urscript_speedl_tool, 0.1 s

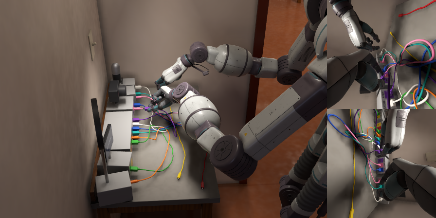R -44 985 1624, -49 75 44, -69 -4 -72, 6, tips 21 39 153, 24 77 155, 9 54 93. L -92 997 1456, -75 66 7, 4 14 -99, 3, tips 17 -42 153, 24 -75 155, 9 -56 79. Base. Camera 1084, -2 57 82, 100 4 0

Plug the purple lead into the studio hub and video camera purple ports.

speedl(in_tool([-0.056, -0.147, 0.050, 0.47, 0.19, 0.47]), a=5) # right
rq_move(242) # right
set_thumb([0.000, 0.000, 0.000]) # right
set_index([0.000, 0.000, 0.000]) # right
set_middle([0.000, 0.000, 0.000]) # right
speedl(in_tool([-0.009, -0.073, 0.062, 0.00, 0.00, 0.00]), a=5) # left
rq_move(255) # left
set_thumb([0.000, -0.020, -0.010]) # left
set_index([0.000, 0.010, -0.010]) # left
set_middle([0.000, 0.000, 0.000]) # left
set_base([0.000, 0.000, 0.00])
